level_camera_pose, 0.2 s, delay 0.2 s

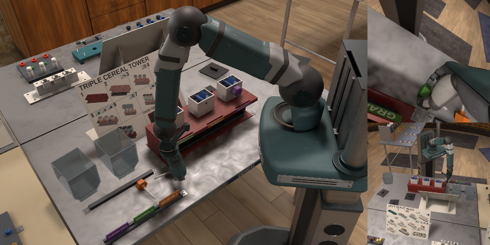R -70 983 854, -18 83 52, 38 55 -75, 27, tips 15 17 124, 16 75 125, 7 43 74. Base. Camera 1811, -3 66 75, 100 4 0
R483746464482583552538555425027t500500500i500500500m500500500 B500500500

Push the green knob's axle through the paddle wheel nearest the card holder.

R483746464482583553538555425005t501511499i500492499m500500499
